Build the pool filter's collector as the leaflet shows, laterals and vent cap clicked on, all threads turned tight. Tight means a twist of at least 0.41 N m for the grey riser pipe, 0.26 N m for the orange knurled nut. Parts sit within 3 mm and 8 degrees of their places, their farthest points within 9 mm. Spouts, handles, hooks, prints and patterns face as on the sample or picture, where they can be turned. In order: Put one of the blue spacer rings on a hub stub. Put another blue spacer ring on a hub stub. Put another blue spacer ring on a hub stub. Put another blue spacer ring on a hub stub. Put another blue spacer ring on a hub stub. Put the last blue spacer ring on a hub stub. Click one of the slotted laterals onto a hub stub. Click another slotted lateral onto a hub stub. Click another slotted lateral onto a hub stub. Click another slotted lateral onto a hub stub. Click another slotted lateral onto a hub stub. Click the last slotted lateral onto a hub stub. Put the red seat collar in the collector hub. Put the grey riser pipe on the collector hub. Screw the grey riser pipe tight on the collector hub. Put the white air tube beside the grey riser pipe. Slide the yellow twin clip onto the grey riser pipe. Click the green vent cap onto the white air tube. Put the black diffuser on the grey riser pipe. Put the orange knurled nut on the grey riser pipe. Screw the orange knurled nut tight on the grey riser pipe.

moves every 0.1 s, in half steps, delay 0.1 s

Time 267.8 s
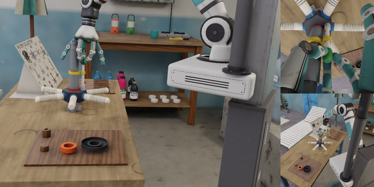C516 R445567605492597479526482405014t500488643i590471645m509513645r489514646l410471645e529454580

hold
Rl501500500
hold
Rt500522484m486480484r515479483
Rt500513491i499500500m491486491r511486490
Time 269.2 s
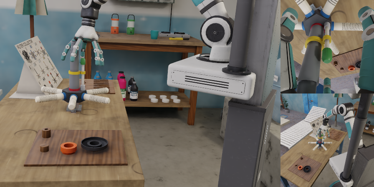C516 R445567604492597479526482405158t500410647i586472647m552572647r447572647l414472646e529453580

R505490502t500506500i497501500m499498500r502498500l504501501
R510472501t500511500i494502500m497495500r504495500l507502500
R513448502t500512500i491503500m495493500r505493500l510503500
R513422502502500499500t500509500i490503500m494492500r506492500l510504500
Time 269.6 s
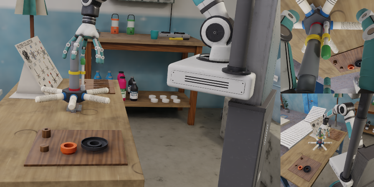C516 R446563604492597479526482405153t500417647i581474647m550569647r450569647l420474647e531452579

R512416484504502498500t500507500i490503500m494492500r506492500l510504500
R517436443505502497500t500506500i490503500m494492500r506491500l510504500
R525468407505502497500t500505500i490503500m494492500r506491500l511503500
R527498390505504497500t500505500i489503500m494492500r506491500l511503500
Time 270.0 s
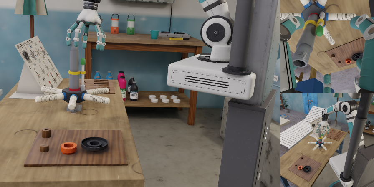C516 R449549596493598482524485404130t500427647i569478647m543559647r457558647l432478647e538446573

R528518387505504497500t500506500i491503500m494492500r506493500l505501500
R529526386504502495500t500507500i496501500m498497500r503497500l504502500
R529528386503502496500t500508500i497501500m498497500r502498500l502501500
R528532387504502498500t500503500i490504499m494492499r506491499l512504499
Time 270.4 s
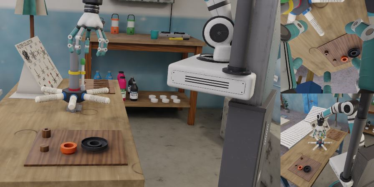C516 R455553572495599487521488403113t500434647i560480647m537552647r463551647l440480647e545442564

R527540390504502498500t500497500i500500499m500500499r500500499l501500500
R527548394504504498500t500499500i501500500m500500499r500501500
R527558399504504498500t500502499m502503500
R526566404504502498500r499501500
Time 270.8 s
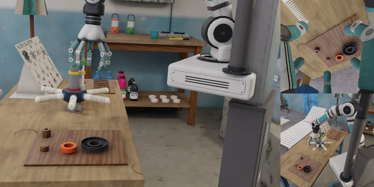C516 R460563548496599491519492402109t500435647i558481646m536550646r464549647l443481647e546441557

R524574410504502498500
R523578412504502498500t500501500
R523578412504502498500
R523576412504502498500
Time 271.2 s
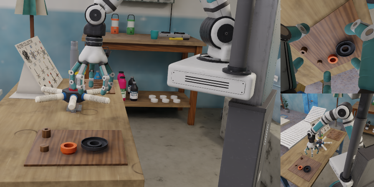C516 R465580528498600494517495402108t500438646i559481647m536550646r464550646l441481647e539445549

R521576413504504498500
R522576415504504498500
R521570421504502500500
R518558433
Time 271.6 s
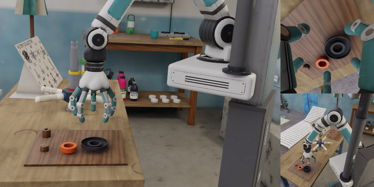C516 R469597509500600498514498401108t500438646i559481647m536550646r464550646l441481647e529453537

R515544448502502499500
R510530465
R506518478
hold
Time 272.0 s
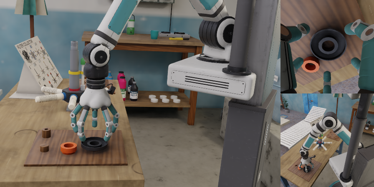C516 R472606499500600500513500401108t500438646i559481647m536550646r464550646l441481647e524460527

R502500499
hold
hold
R503510501
R503522501
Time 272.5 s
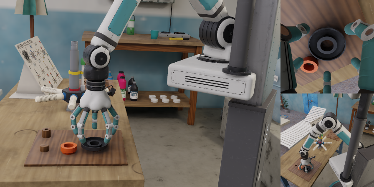C516 R472607498500600500513500401108t500438646i559481647m536550646r464550646l441481647e523460527

R501530502
R501530502
R501526502
R503518501
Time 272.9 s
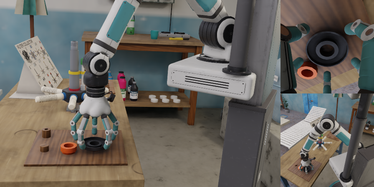C516 R472613498500600500513500401108t500438646i559481647m536550646r464550646l441481647e520464525

R503508501
hold
R501498502
hold
Rt500502500i498500500m499498500r501498500l502501500
Rt500506500i495501500m497495500r503496500l505502500
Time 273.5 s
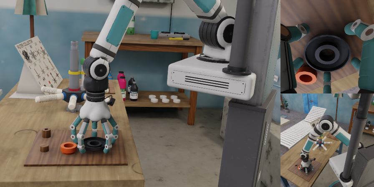C516 R472615498500600500513500401108t500438646i559481647m536550646r464550646l441481647e519466524

Rt500509500i492503500m495493500r505493500l508503500
Rt500511500i490503500m494491500r507491500l510503500
Rt500503500i495502500m497496500r503496500l505501500
Rt500515498i479507496m487482496r513483496l521507496
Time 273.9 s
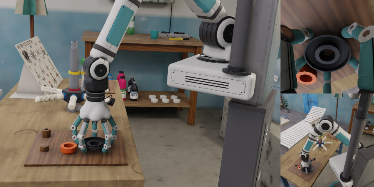C516 R472615498500600500513500401089t500448646i550484647m531543646r469542646l450484647e519466524

Rt500502500i499501500m499499500r501499500l502501500
Rt500502500i497501500m498497500r502497500l503501500
Rt500514497i481506495m487484495r512483495l520506495
Rt500525493i466511488m478471488r521471488l534511488
R503494501t500526492i466511487m478471487r522471487l535511487
R501478502t500521494i472509490m481476490r519475490l530509490
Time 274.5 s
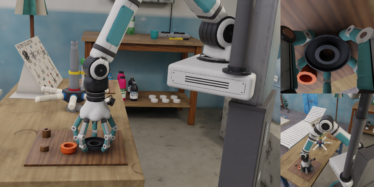C516 R472615498500600500513500401082t500451646i545485646m529539646r471539646l454485646e519466524

R499458507t500517495i477508492m484480492r516479492l525507492
R493438529500504500500t500514496i480506494m486483494r514482494l522506494
R485424552500508500500t500513497i483506495m488485495r512485495l519505495
R478418569500512500500t500512498i484505496m488486496r512486496l518505496
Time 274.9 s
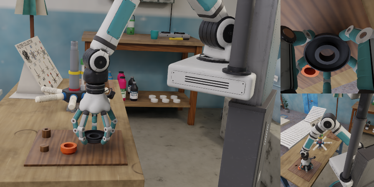C516 R471607501500600500512500401082t500451646i545485646m529539646r471539646l454485647e522461528

R476416577500512500500m488487496
R473414581502512499500
R473414581502512499500l518505495
R473414581500512500500
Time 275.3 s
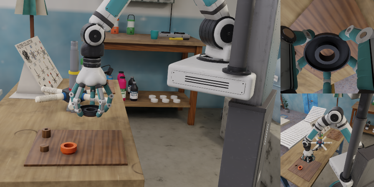C516 R465590517500600500504500400082t500451646i545485646m529539646r471540646l453485647e530451540

R473414581500514500500
R475414580503514501500t500511497i485505496m489488496r511487496l517504495
R475416580503512501500
R472418583500512500500
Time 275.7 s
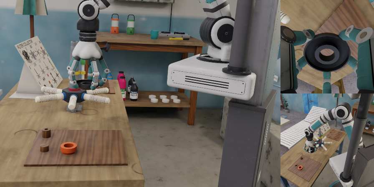C516 R459571534500600500494500400082t500450646i545485646m529539646r471539646l453485646e538445549

R472424588500512500500t500513498i484506496m488487496r512485496l518505496
R471432593502512499500t500514497i482506495m487486495r513484495l520505495
R468438597502512499500m486485495
R466446600500514500500
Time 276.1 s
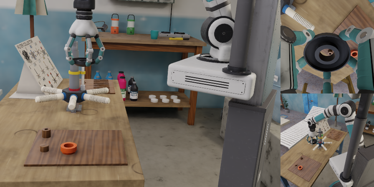C516 R452555553500600500485500401082t500451646i546485646m529539646r471539646l453485646e542443556

R467454602501514502500t500513497m487486495
R466458605503512501500r513485495
R466458605502512499500
R468458604500512500500
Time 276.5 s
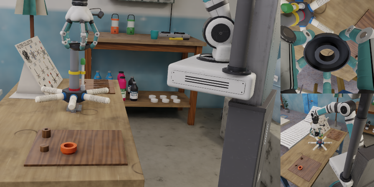C516 R444545575500600500475500403082t500451646i545485646m529539646r471539646l453485646e539445562

R469462599501512502500
R473472585501510502500
R480484568500508500500
R489500542
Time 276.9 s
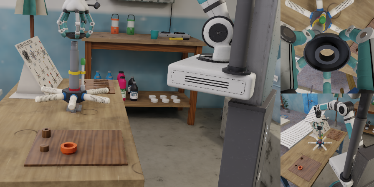C516 R437537596500600500467500406082t500451646i545485646m529539646r471539646l453485646e532449569

R495512521503502501500
R501510506
R503502501
R503498501
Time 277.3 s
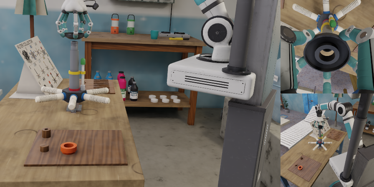C516 R435539602500600500465500406082t500451646i545485646m529539646r471539646l453485646e529451572

hold
hold
R504504500498502501500
R504512500
R505516502
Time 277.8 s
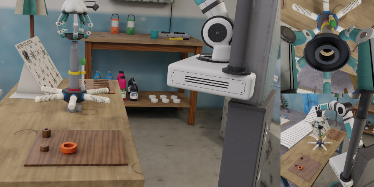C516 R435540602500600500464500407082t500451646i545485646m529539646r471539646l453485646e529451572

R504516503
R503520501
R503526501
R503530501
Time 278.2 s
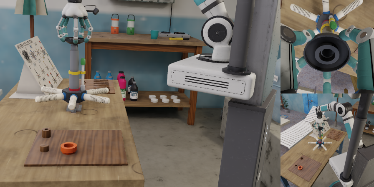C516 R435545602500600500464500407082t500451646i545485646m529539646r471539646l453485646e529452572

R503528501i483506495m486487495l519504495
R504522500
R503514501
R503506501
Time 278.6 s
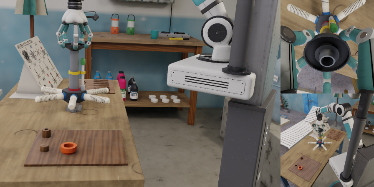C516 R435551602500600500464500407082t500451646i545485646m528540646r470539646l453485646e527453573

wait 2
Rt500507498i491502498m493493498r507493498l510502498
Rt500499500i499500500m500499500r500500501l501500500
Ri501500500m500501500r500501500l499500500
Rm500501500
Rt500499500i501500500m500501500r500500499
Rm500501500r500501500l499499500
Rt500495500i505498500m503504500r497504500l496498500
Rt500495500i507498500m504505500r497505500l494498500
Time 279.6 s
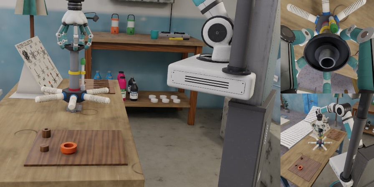C516 R435551602500600500464500407087t500448646i548485646m530542646r469541646l451484646e527453573

Ri506498500m503504500l495499500
Ri503499500r499502500l498499500
R503488501
R503468501
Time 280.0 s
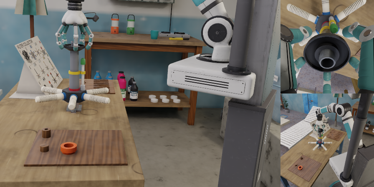C516 R435551602500600500464500407097t500444646i553483646m533546646r466546646l446483646e527453573

R503444501500498500500
R503420501500496500500
R507432476500488500500
R513470432500476500500
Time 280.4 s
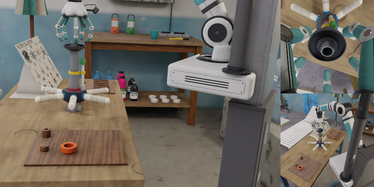C516 R435540602500600500465500406097t500443646i553483646m533546646r466546646l446482646e529451572

R517506397500470500500
R519524388500472500500
R520532389498474501500
R521534391498474501500
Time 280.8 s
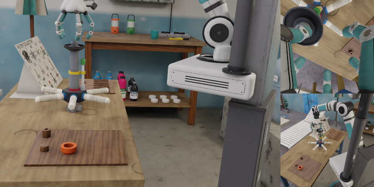C516 R438539583500600500484500401097t500443646i553483646m533546646r466546646l446482646e534447565

R519534392500474500500
R519538392500474500500
R520542394498474501500
R519548396498474501500
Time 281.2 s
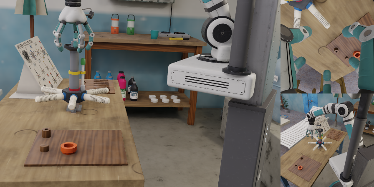C516 R442548559500600501503501400097t500443646i553483646m533546646r466546646l446482646e536446557

R517556402497474499500
R516566407499474498500
R516572412500472500500
R515574414498472501500
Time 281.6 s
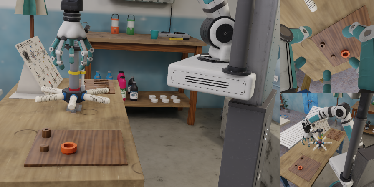C516 R445560537500600500523500403097t500443646i553483646m533546646r466546646l446482646e533448550

R516576416498474501500
R516578416498476501500
R516578416498474501500
R516578416498474501500
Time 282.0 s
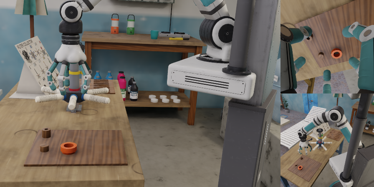C516 R448577518500600500542500409097t500443646i553483646m533546646r466546646l446482646e526453541

R515576419500474500500
R514572422500476500500
R514564429498478501500
R511554440498482501500
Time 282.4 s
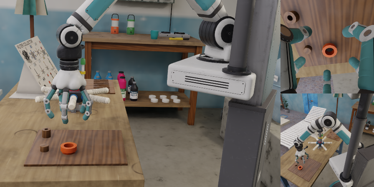C516 R451595500501600501559500419097t500443646i553483646m533546646r466546646l446482646e519463531

R508540457498486501500
R506526469499490503500
R505514484
R503504494
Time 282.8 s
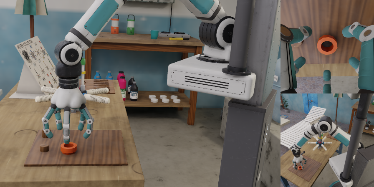C516 R452604490500600500568500427097t500443646i553483646m533546646r466546646l446482646e516469524

hold
hold
hold
R503510501t500504500i497501500m498497500r502497500l503502500
R501524502t500507500i493502500m496494500r505495500l507503500
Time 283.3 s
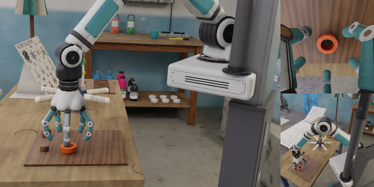C516 R452605489500600500568500427097t500443646i553483646m533546646r466546646l446482646e516470523

R501532502t500510500i490503500m494492500r506492500l510503500
R501532502t500511500i489503500m493491500r507491500l511503500
R504528503499498498500t500504499i494502499m497495499r504495499l506502499
R503520501t500515496i479507494m487482494r513482494l521507494
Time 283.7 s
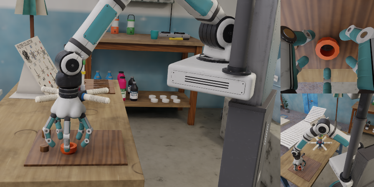C516 R452612489500600500568500427079t500453646i545486646m528539646r472539647l455485646e513474522

R503510501t500501500i499500500m500499500r501499500l501501500
Rt500500501i499500501m500499501r501499501l501500501
Rt500496502i507498503m504505503r496505503l493498503
Rt500499501
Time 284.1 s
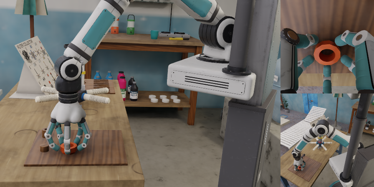C516 R452615489501600500569499427064t500459646i537488645m523532645r477532645l463488645e512476521

Ri500500501m500500501r500500501l500500501
Rt500504500i495501500m497496500r503496500l505502500
Rt500507500i492503500m495493500r505493500l508503500
Rt500510500i490503500m493491500r506491500l510503500
Rt500510500i495502500m497496500r503496500l505501500
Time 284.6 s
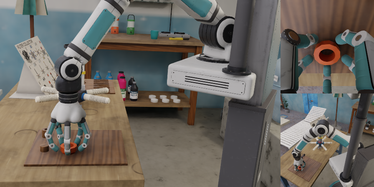C516 R452615489501600500569499427060t500461646i536488647m522530647r478530647l464489647e512476521

Rt500504500i495502500m497496500r503496500l505502500
Rt500499500i498500499m499499499r501499499l502501499
Rt500510495i482505492m489485492r511485492l518506492
Rt500522489i469510482m481474482r519474482l531510482
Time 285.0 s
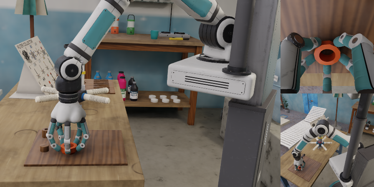C516 R452615489501600500569499427049t500468647i531490647m519526647r481526647l469490647e512476521

Rt500527485i463513475m477469476r523469476l538512475
R501494502t500527485i462513474m477469475r523468475l538513474
R501476502t500527485m477468475
R502456504r523468475l538513474
